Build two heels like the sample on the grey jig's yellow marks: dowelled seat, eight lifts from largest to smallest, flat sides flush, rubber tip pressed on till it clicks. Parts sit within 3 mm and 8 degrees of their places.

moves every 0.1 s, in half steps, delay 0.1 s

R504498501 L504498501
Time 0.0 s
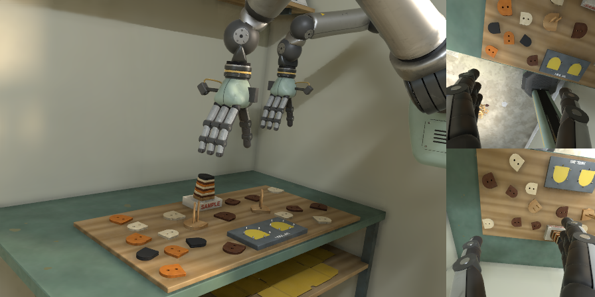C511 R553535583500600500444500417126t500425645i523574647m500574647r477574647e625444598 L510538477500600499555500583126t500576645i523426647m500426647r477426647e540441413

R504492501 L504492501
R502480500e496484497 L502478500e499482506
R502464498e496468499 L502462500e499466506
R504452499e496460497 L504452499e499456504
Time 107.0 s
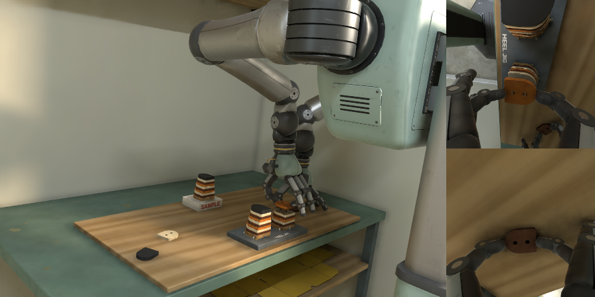C511 R572604581500600500596500528045t500467630i523599633m500530631r477602630e629487588 L554587530510599494430511571043t500531629i523422645m500470631r477422645e494483493

R500496498t500503498i500500499r500494505 L500516498t500492498m500515494
R500492498i500501499r500497503 Lt500497499m500505498
R500488498t500505499i500502498m500494499r500499501 L501498496t500501500m500499500
R500484498m500493498r500499501 L501494496
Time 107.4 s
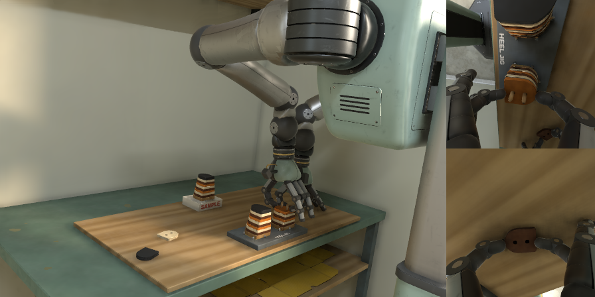C511 R572603581500600500596500528043t500468629i523595636m500529630r477597634e630486588 L554590530510599494430511571043t500531629i523422645m500470631r477422645e495486493

R498476498t500506499i500502498r500499500 L500490498t500502500m500499500
R499456494500502500500t500506498i500502498m500491497 L500484498m500499500
R498436489500504500500 L501476496t500501500i500495498m500501500r500495498
R495422483500510500500t500507497i500503498m500489496r500501499 L501456496t500499500i500486492r500486493
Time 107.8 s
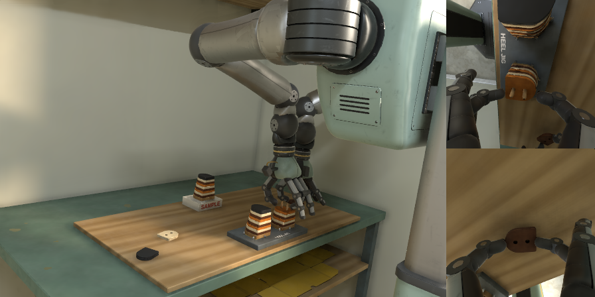C511 R572596581500600500596500527042t500469630i523592638m500529631r477593637e632484588 L554588530510599494430511571046t500533629i523422645m500469631r477422645e495485493

R491418472500516500500 L499440496i500483491r500486492
R485432459498522500500t500508497i500502498m500487495r500502498 L493436495i500484490m500501499r500488492
R483452450498528498500e477476502 L483440491i500489492
R480474445500532498500t500509496i500499501m500485494r500502499 L462460485500498500500i500493494r500494495
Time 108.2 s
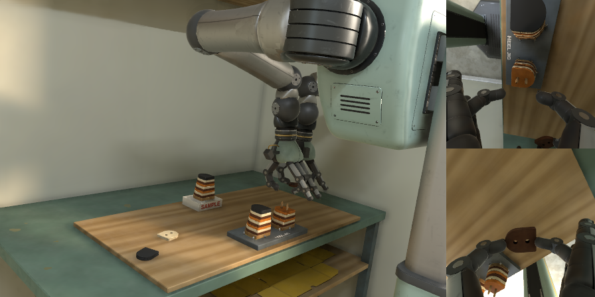C511 R569581574499600500599501513042t500469629i523593637m500529631r477590639e634477588 L553575529510599494430511571044t500532629i523403634m500470631r477409639e492478492

R478490441500534498500t500510496i500495504r500502498 L440482475502496502500
R479498439500534500500 L415494464501496504500r500487489e446484453
R481498439500534500500t500511496i500498502m500483493r500499500 L394500456501494504500e432480437
R483498440500534500500m500482493r500494504 L381506452503494505500i500496496
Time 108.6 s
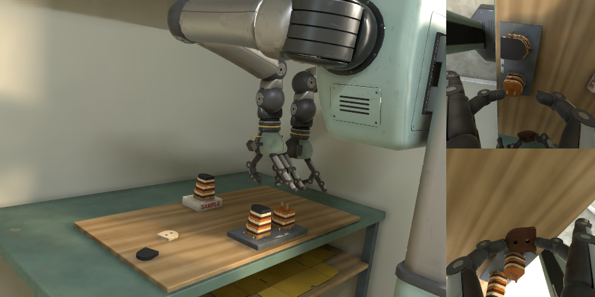C511 R565579562500600500599500487042t500469629i523590640m500529631r477591638e626476589 L537572524508600495428509569043t500532629i523401633m500471631r477404635e483473484

R481498439500536500500 L373516450503492505500
R481498439500536500500t500512495i500500499m500481492r500493504 L371534450503492507500r500496496
R481498439498534500500 L373550450503492507500
R482498442498534500500 L377564451501492504500
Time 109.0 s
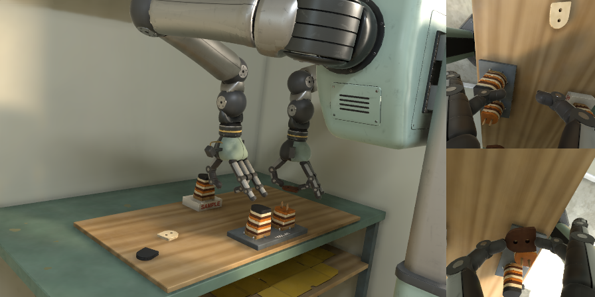C511 R561579549500600500592500461042t500469630i523587641m500529631r477584643e615478588 L509577513504600498424504565043t500532629i523402633m500471631r477400631e467473465

R482498442500534500500i500502498m500482492r500497501 L382572454503494505500e466530429
R482500444500532500500e435494486 L400572459503494507500
R485504448500530500500m500482493r500496502e438484484 L419568467503494507500
R487506459500526500500e450496487 L443556477i500496496
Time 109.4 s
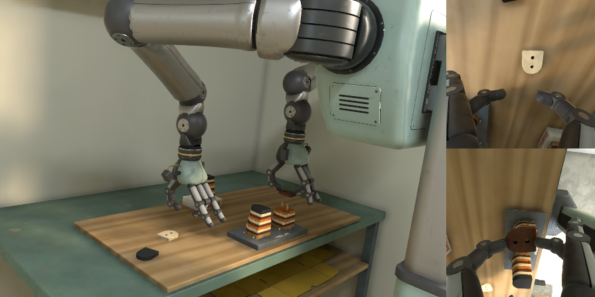C511 R556579537500600500580500440042t500469630i523584643m500529631r477580644e603479586 L485593504501600499421501561043t500532629i523402633m500471631r477400632e459479449

R491506470500520500500e465506490 L464540485502498502500
R496506479500512500500 L483528493
R499502486500506500500 L496516497
R499500494500504500500 L502506500i500496496
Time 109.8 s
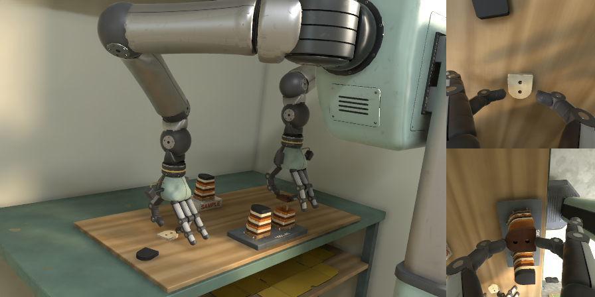C511 R554581531500600500571500430042t500469630i523584643m500529631r477578645e594479583 L478602501500600500420500560043t500532629i523402633m500471631r477400632e458484445

Rt500511495m500483493 Li500494494
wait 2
R502498498 Li500496496
hold
R504498499 L502498500
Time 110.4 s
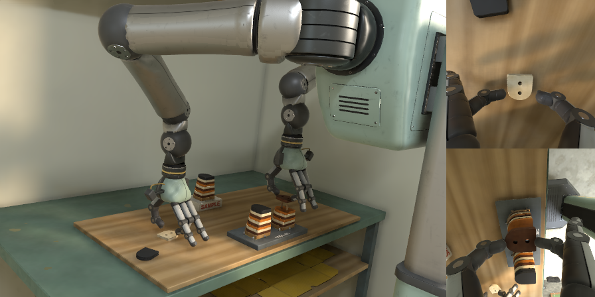C511 R554581530500600500570500429042t500469630i523584643m500529631r477578645e593479583 L478603501500600500420500560043t500532629i523401632m500471631r477400632e458485446

hold
L502498500
R502500500 Li500496496
hold
L502498498
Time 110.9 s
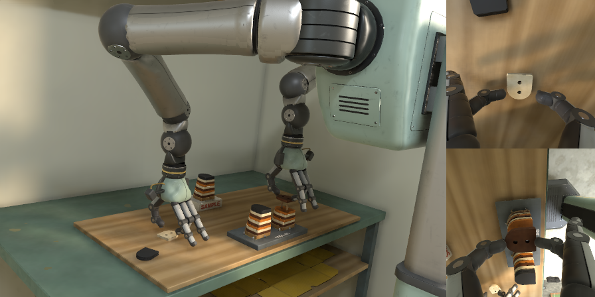C511 R554581530500600500570500429042t500469630i523584643m500529631r477578645e594479583 L478602502500600500420500560043t500532629i523402633m500471631r477400632e458485446

R502502498500498498500 L501500494500498500500
R502506500501498496500 L501502492500494500500i500496496
R502508500 L501504492500494500500
R502510498 L499504492500496500500
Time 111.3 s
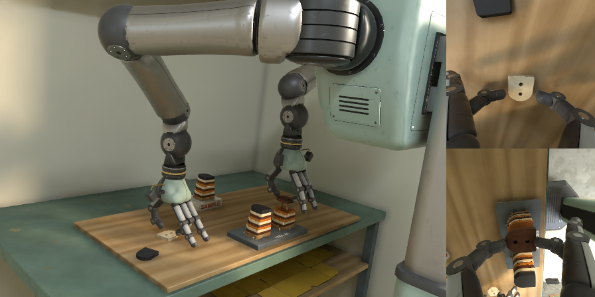C511 R555582531502600500571499430042t500469630i523584643m500529631r477578645e593480583 L478603501500600500418500558043t500532629i523402633m500471631r477400632e458486445

R502512498 L501506494
R502512498 L502508498t500497500m500502500r500497497
R502514500 L502508500t500493500m500505500
R502516500 L500504498
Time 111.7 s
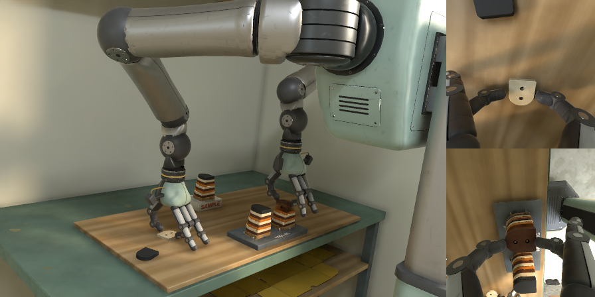C511 R555585531502600500571499430042t500469630i523584643m500529631r477578645e592482583 L478605500500600500418500557041t500531629i523402633m500471630r477400632e458487445

R502512498 Lm500505500r500497497
R502508498t500508497i500504497m500487495 Lt500500499m500503499
Rt500503499i500501499m500495499 Lt500499498i500497498m500506497r500499499
Rt500499500i500501500m500501500 L502500498t500497498i500498499
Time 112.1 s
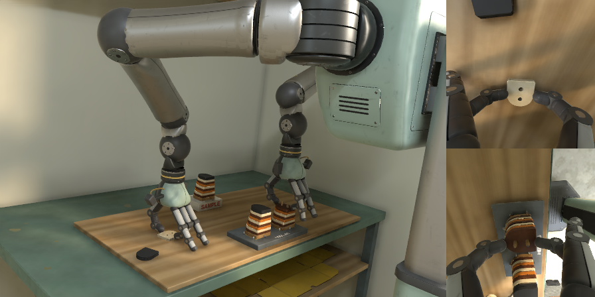C511 R555588531502600500571499430042t500469630i523583644m500529631r477578645e592484582 L478605500500600500418500557036t500528629i523402633m500474631r477401632e458487445

Li500500499m500505499r500500499
Rt500498500 Li500501501r500500499
Rt500497500i500506497m500503500r500506497 Li500501501m500505499
Rt500495502i500511493m500505502r500514492 Lr500498499
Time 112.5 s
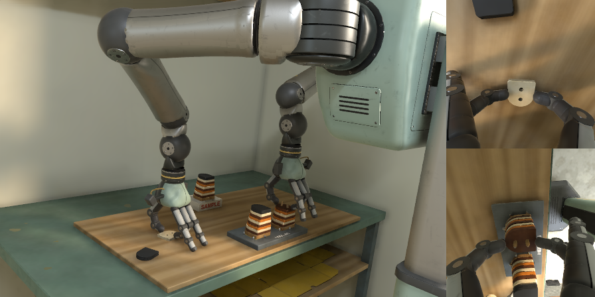C511 R555587531502600500571499430044t500468630i523584643m500529631r477578645e592484582 L478605500500600500418500557035t500528629i523403634m500475630r477405635e458487445

Rt500497502i500508494m500504502r500517490
Ri500511492r500513491
Ri500508494r500511491
Rr500508493
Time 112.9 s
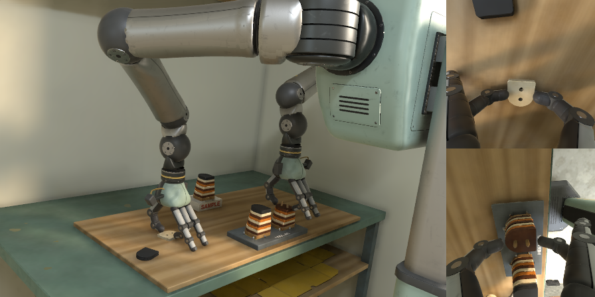C511 R555587531502600500571499430051t500465631i523593637m500534633r477595635e592484582 L478605500500600500418500557035t500528629i523403634m500475630r477403634e458487445

R502496498
R502492498t500499502i500504496m500502502r500503498 L502498498
R500486498t500495506i500504496m500505506 L502494498
R500476500t500493510m500507511r500501500 L500490500t500496499m500506499r500501501
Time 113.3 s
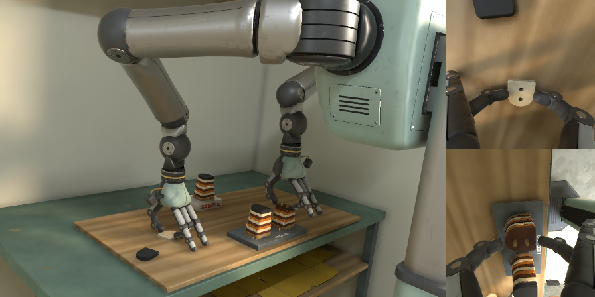C511 R555586531502600500571499430053t500464633i523598633m500535634r477602629e592483583 L478605500500600500418500557035t500528629i523403634m500475630r477403634e458487445

R504458501t500491511i500502498m500507510 L500484500
R507446505t500490507m500510507 L504474501500498500500t500495498i500501501m500508497r500502501
R517450519t500493504 L510456502500496500500t500494498i500502501m500509497
R530462536r500501499 L519438506500492500500t500493498i500502502m500510496r500501501e498464500
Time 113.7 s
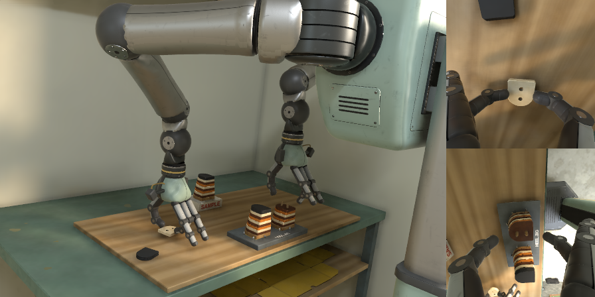C511 R556577532502600501571499430076t500453644i523596635m500546646r477602630e594478583 L478600500500600500417500556034t500528629i523403634m500475631r477405635e457485444

R546480557 L540422513500480500500t500493497i500502501m500511495r500505503e502458513
R561494576500500502500t500500499 L565412524500468500500t500492497i500504503m500512495r500506504
R572500593 L595416534498454500500i500505503m500513495r500504503
R579500600t500499500e646496504 L618428542498442498500t500491496i500505504m500514494r500505503
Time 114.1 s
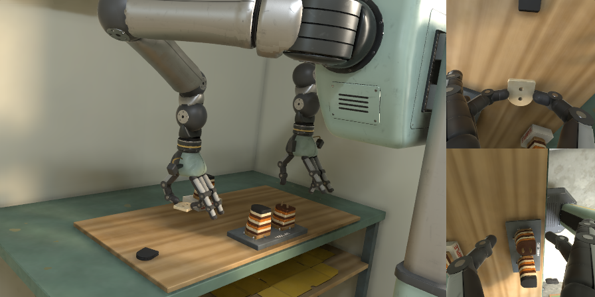C511 R566574546501600500571499430081t500450645i523596635m500549646r477601630e613474588 L488583504500600501408499539034t500527629i523407637m500475631r477410638e457477445

R576500597e634498492 L629452548498434498500i500505503
R566500585502500502500e615502483 L635474549498428498500t500490496m500515493r500503502e561492611
R552498569 L640490548498426498500i500501501m500516493r500504502e578490618
R541496552 L635498549498428500500t500489495i500503502m500517492r500504502e589490614
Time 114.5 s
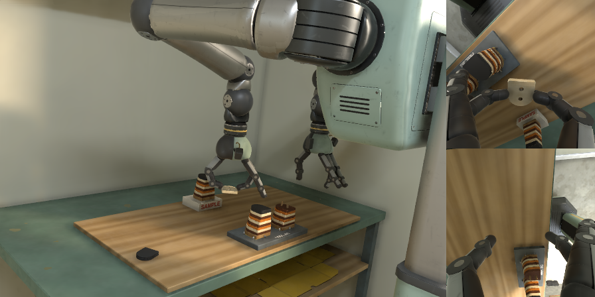C511 R582574567500600500571500430082t500449645i523596635m500549646r477601630e644474586 L518574515500600500401500489034t500527629i523413641m500475631r477413641e467474465

R528498534 L626510546498434498500e592504598
R517498519 L614518541500440498500t500488495i500501500r500504502e583524578
R507498507 L596526532500448498500i500501500r500504502e572540560
L575528524500460498500i500502501r500504502e561536544
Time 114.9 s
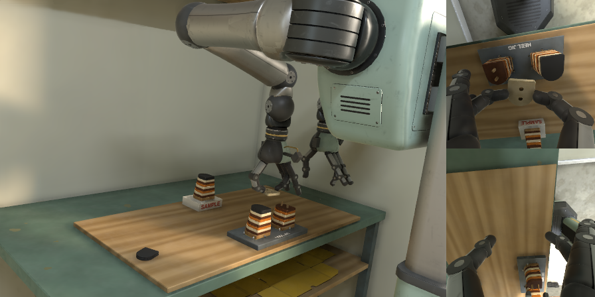C511 R588574574500600500571500430082t500449645i523596635m500549646r477601630e654474583 L545577526500600500417500444034t500527630i523415642m500475631r477418643e486475487

L546522515500474500500i500504502r500503501
L527512507502484500500
L514504503
Li500503501
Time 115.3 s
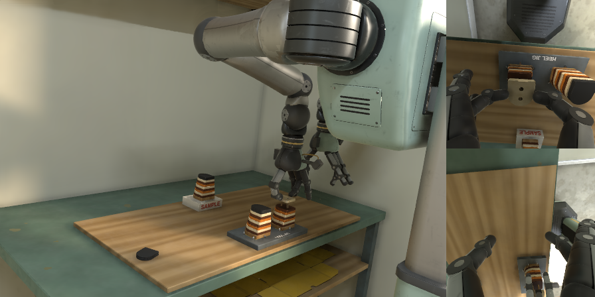C511 R587574574500600500571500430082t500449645i523596635m500549646r477601630e654474583 L554582529499600500429500430034t500527630i523418643m500475631r477422645e497481494

L498500498500500498500
Li500503501
hold
hold
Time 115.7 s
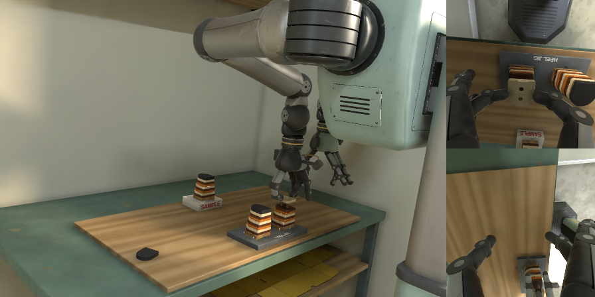C511 R587574574500600500571500430082t500449645i523596635m500549646r477601630e654474583 L554582529500600500429500430034t500527630i523422645m500475631r477422645e497482494

L499498496
R499498496 L497498495
hold
hold
R498498498
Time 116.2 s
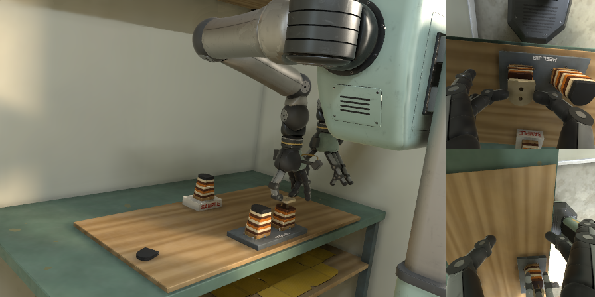C511 R587574574500600500571500430082t500449645i523596635m500549646r477601630e654474583 L554582529500600500429500430034t500527630i523422645m500475631r477422645e496482494

hold
L503500496500500502500
L505500497501500504500
L504500499501500504500
L502502498
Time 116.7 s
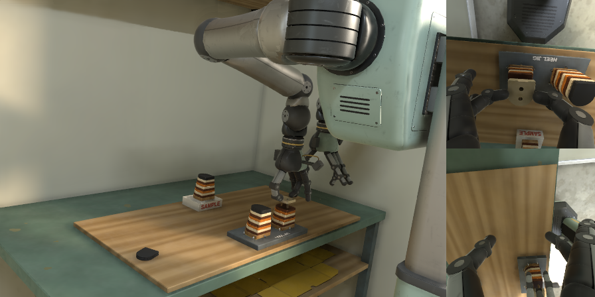C511 R587574574500600500571500430082t500449645i523596635m500549646r477601630e653474583 L554582529499600500429499430034t500527630i523422645m500475631r477422645e497482494

L500504498
L501508496502500500500
L501510496
L501510496
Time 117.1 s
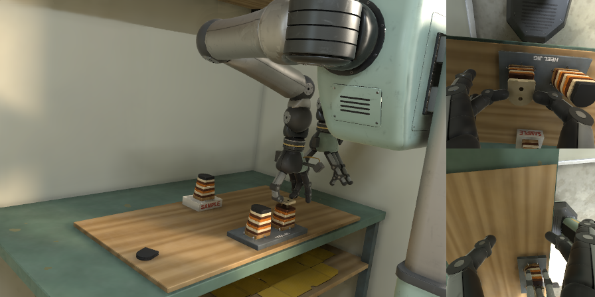C511 R587574574500600500571500430082t500449645i523596635m500549646r477601630e653474584 L555583529498600501429499430034t500527630i523422645m500475631r477422645e498482495

L500510498
L500512498
L499508496t500494497m500509496
L499502496t500500499m500501500
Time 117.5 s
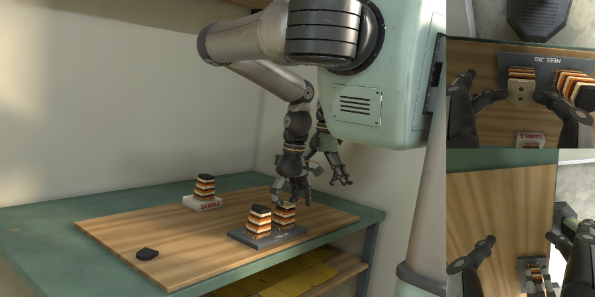C511 R587574574500600500571500430082t500449645i523596635m500549646r477601630e653474583 L555586529498600501429499430034t500527630i523422645m500475631r477422645e499484495

Lt500501500m500499500
hold
Lt500502500m500498500
Lt500502500m500498500
Lt500504500m500495500
Li500494497m500496500r500494497
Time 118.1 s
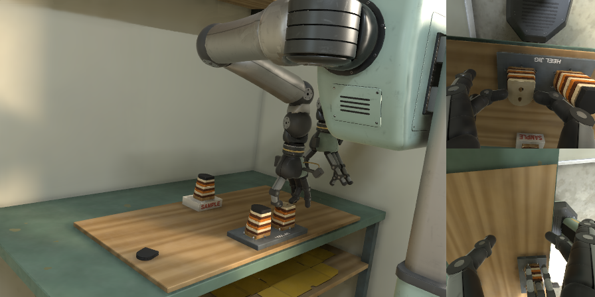C511 R587574574500600500571500430082t500449645i523596635m500549646r477601630e653474583 L555587529498600501429499430037t500529629i523422645m500474631r477422645e499484495

Li500485492m500498500r500487493
L500498498t500501500i500483490r500486492
Li500485490r500487491
Li500490492r500489492
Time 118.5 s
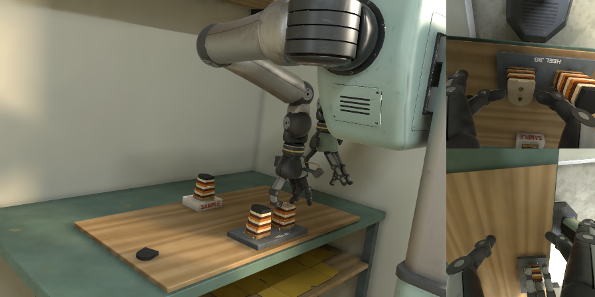C511 R587574574500600500571500430082t500449645i523596635m500549646r477601630e653474583 L555587529498600501429499430043t500531629i523409638m500470631r477411639e499484495

L500492498t500502500i500493494m500498500r500492494
L500482498t500503501m500497501
L499466496i500497498r500496497
Re500500500 L495446493e494460497
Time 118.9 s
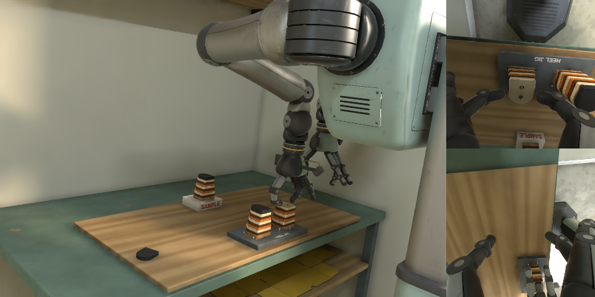C511 R587574574500600500571500430082t500449645i523596635m500549646r477601630e653474583 L555585529498600501429499430046t500533629i523399630m500469631r477401632e498483495

L486436487500498500500e485432491
L470436474498496500500r500499499e477414482
L447450458498494500500e459426466
L423472443500492500500e434458447
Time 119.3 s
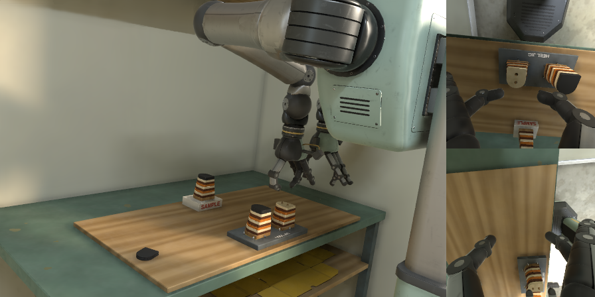C511 R587574574500600500571500430082t500449645i523596635m500549646r477601630e653474583 L551572527497600501430499429049t500534630i523397629m500468632r477398629e495470493

L407490432500488498500e414486427
L392496423498486498500e405492409
L387506418498486498500e409498398
L389516419500486500500e416514391
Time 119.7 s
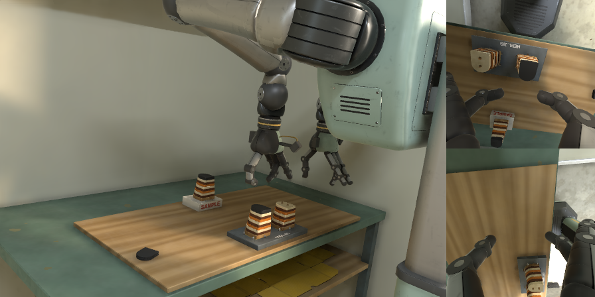C511 R587574574500600500571500430082t500449645i523596635m500549646r477601630e653474584 L531569513498600501436500423049t500535630i523397629m500468632r477398629e477464477

L387534418500486500500e424534382
L387552418500486500500e433542376
L385566418500486500500e448542374
L385572420500486500500e463540379
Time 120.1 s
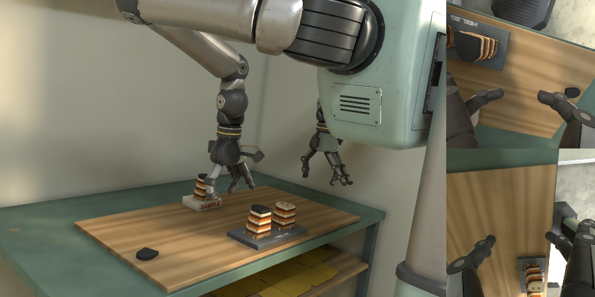C511 R587574574500600500571500430082t500449645i523596635m500549646r477601630e654474583 L506576495499600501445500417049t500535630i523397629m500468632r477398629e460469450

L388574422500486500500e474542385
L399570429500488500500e484550389
L412562437500490502500e494546409
L430548450500492502500e500536433
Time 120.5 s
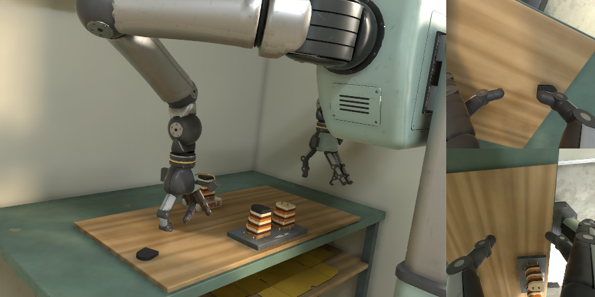C511 R587574574500600500571500430082t500449645i523596635m500549646r477601630e654474583 L481593479500600500453500412049t500535630i523397629m500468632r477398629e453479424

L446534464500494502500e502522456
L468524476500496500500
L484510489
L495504493502498502500
